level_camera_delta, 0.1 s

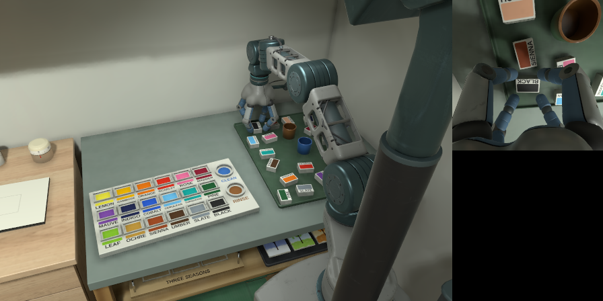R 104 741 1100, 0 100 0, -56 0 -83, 54, tips 0 -37 157, 36 0 157, 0 36 157, -36 0 157. Base. Camera 774, 0 62 79, 100 0 0

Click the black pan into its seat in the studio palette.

R500504500500500500501t500500500i500500500m500500500r500500500 B500500500
